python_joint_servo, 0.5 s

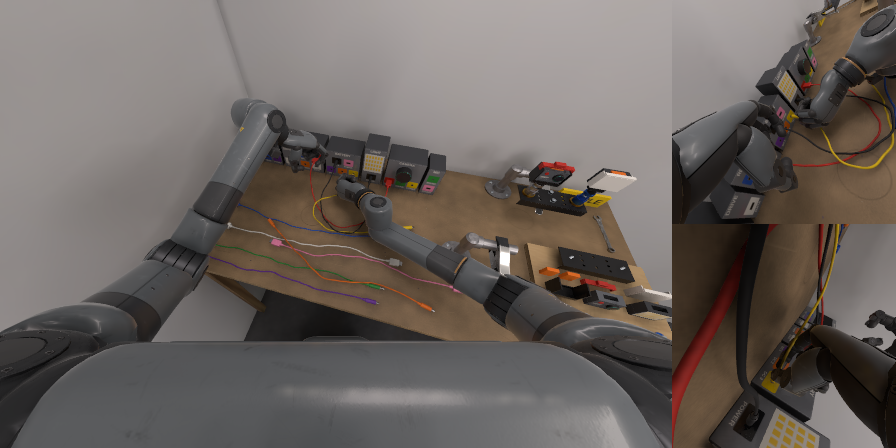R joints 24 30 -54 80 -46 -19 6, 658 -56 861, 93 -22 -30, 19 97 -12, 0, tips 25 43 122, 25 60 122, 6 35 77, -12 33 68. L joints 35 22 -20 92 53 -79 -24, 627 80 954, -1 -5 -100, -52 85 -4, 19, tips 17 -22 107, 26 -71 109, 6 -44 75, -13 -40 67. Torso joints 701. Base. Head 0 58. Camera 118 0 1441, 53 0 -85, 0 -100 0
right.servo_j([0.416, 0.525, -0.943, 1.395, -0.805, -0.330, 0.103])
right.gripper.move(0.000)
right.move_thumb(0.025, 0.043, 0.122)
right.move_index(0.025, 0.060, 0.122)
right.move_middle(0.006, 0.035, 0.077)
right.move_ring(-0.012, 0.033, 0.068)
left.servo_j([0.613, 0.380, -0.349, 1.597, 0.928, -1.383, -0.410])
left.gripper.move(0.019)
left.move_thumb(0.017, -0.022, 0.107)
left.move_index(0.026, -0.071, 0.109)
left.move_middle(0.006, -0.044, 0.075)
left.move_ring(-0.013, -0.040, 0.067)
torso.move(0.701)
base.move(0.000, 0.000, 0.000)
head.move(-0.001, 1.014)

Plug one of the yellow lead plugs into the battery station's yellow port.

right.servo_j([0.418, 0.520, -0.938, 1.384, -0.809, -0.325, 0.105])
right.move_thumb(0.025, 0.055, 0.119)
right.move_index(0.024, 0.046, 0.117)
right.move_middle(0.006, 0.035, 0.076)
right.move_ring(-0.013, 0.033, 0.068)
left.servo_j([0.615, 0.380, -0.349, 1.593, 0.929, -1.382, -0.412])
left.move_thumb(0.017, -0.022, 0.108)
